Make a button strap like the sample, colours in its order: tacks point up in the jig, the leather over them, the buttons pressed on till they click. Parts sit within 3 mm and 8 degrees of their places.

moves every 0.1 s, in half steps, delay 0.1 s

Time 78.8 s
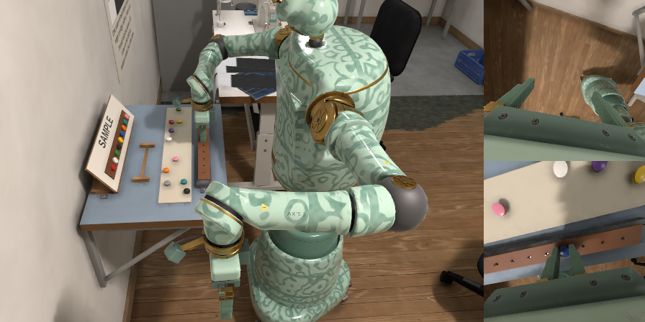C539 R470708533500600500491500600019e482654604 L495667358500600500488500599110e567615365

R502518502
R502510502
R502502502500500498510
R502500502500500500506
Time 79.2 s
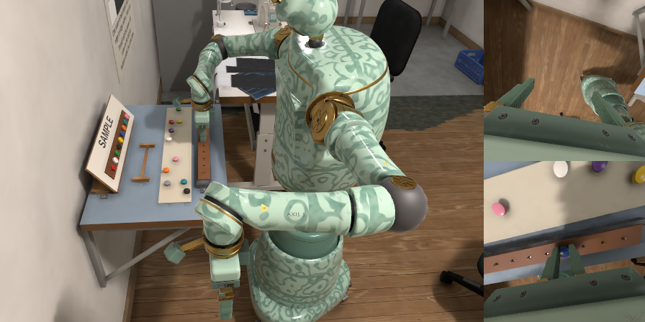C539 R470708533500600500491500600019e482654604 L495668358500600500488500599110e567615365

hold
hold
R500494500
R496478499
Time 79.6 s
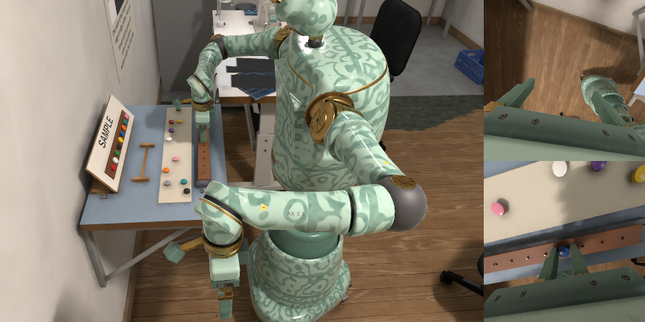C539 R470708533500600500491500600025e482654604 L495667358500600500488500599110e567615365

R486464500
R445474505e491488493
R404494510500500500504e492504485
R384510511
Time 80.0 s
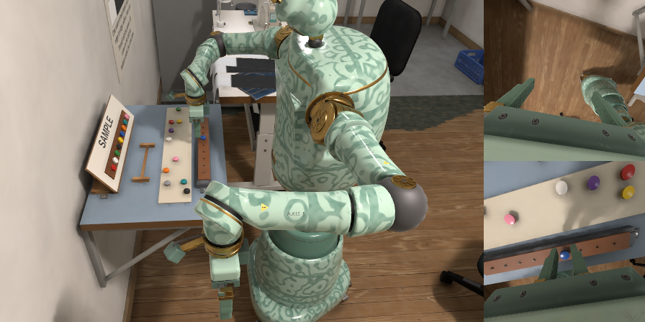C539 R462703533500600500491500600025e481651603 L495667358500600500488500599110e567615365

R386516511
R408516510
R436510508
R467504504
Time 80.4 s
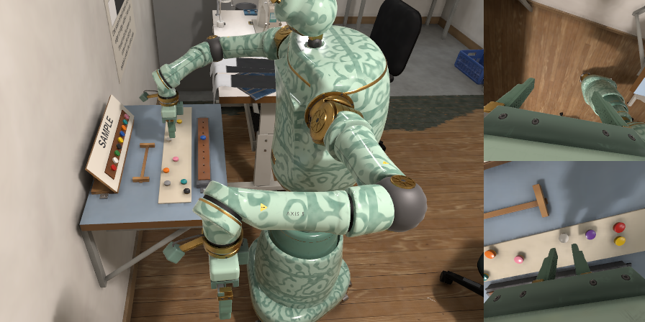C539 R441706536501600500491500600029e478652598 L494667358500600500488500599110e567615365

hold
hold
hold
R500518498
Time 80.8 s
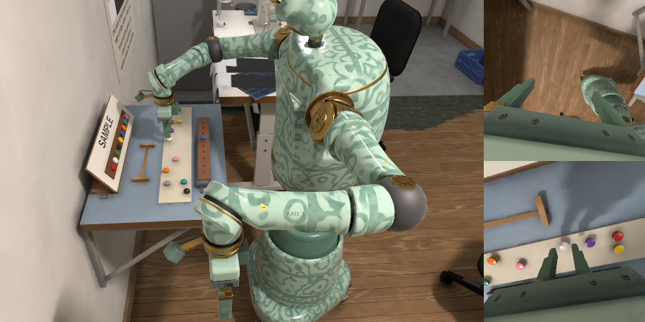C539 R438706536500600500491500600029e478653597 L494667358500600500488500599110e567615365

R500534498
R500534498
R500522500
R502510500
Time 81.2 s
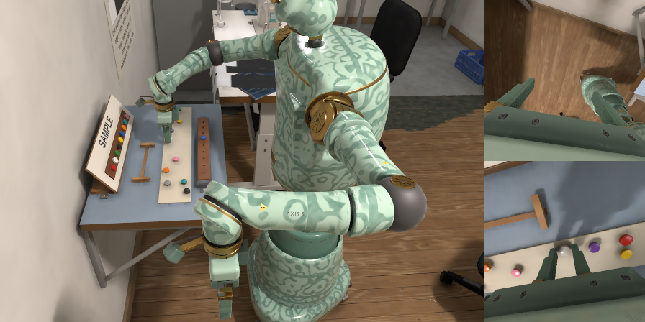C539 R438712536500600500491500600029e478656596 L494667358500600500488500599110e567615365

hold
hold
R500500500500500500472
hold
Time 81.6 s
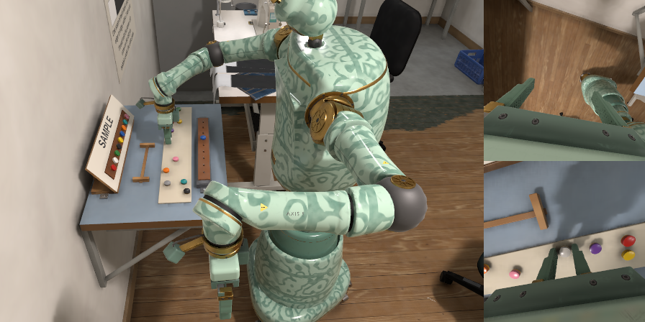C539 R438713536500600500491500600029e479656596 L494667358500600500488500599110e567615365

hold
hold
R500496502
R500478502
R504456497
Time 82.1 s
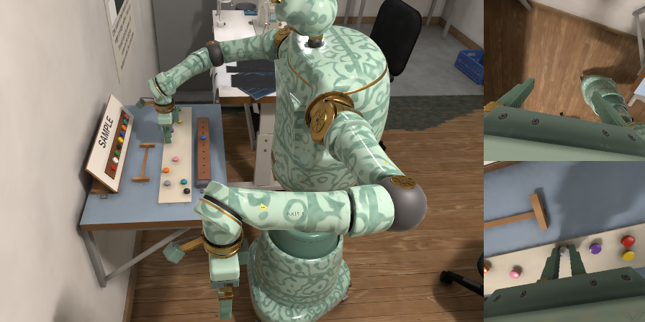C539 R438713536500600500491500600019e478656596 L494667358500600500488500599110e567615365

R524446473
R547452446
R564472426
R571490416e478500451
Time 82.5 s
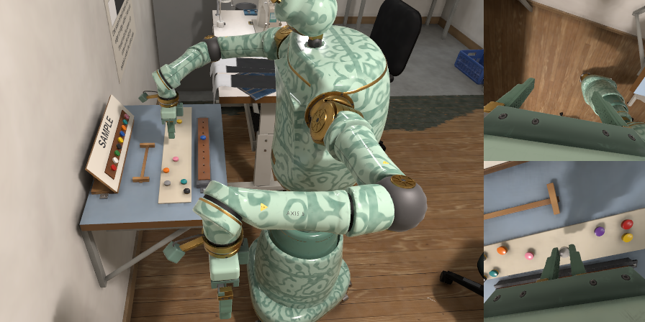C539 R445703528499600500491500600019e476651594 L494667358500600500488500599110e567615365

R574500413e479508441
R576502413e480506435
R574500415e481500429
R571502418e483500427
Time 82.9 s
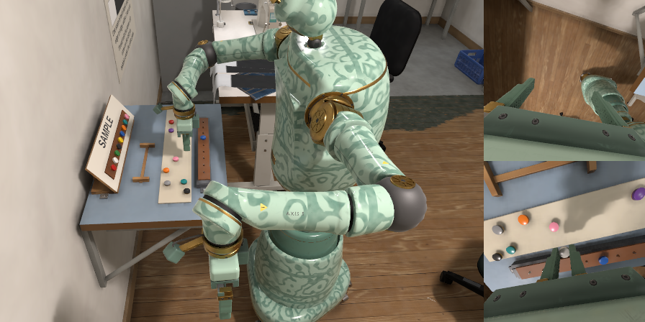C539 R460703510500600500491500600019e471651583 L494667358500600500488500599110e567615365

R559502433e488500436
R543500451e494500451
R521498475e497500473
R507498493500500500500e501504492
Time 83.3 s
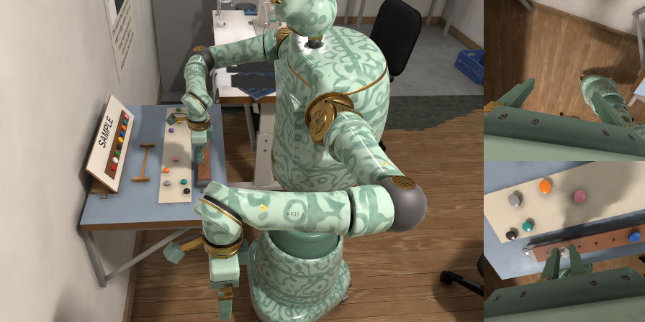C539 R471703497500600500491500600019e469651570 L494667358500600500488500599110e567615365

Re500502500
hold
hold
R508508501
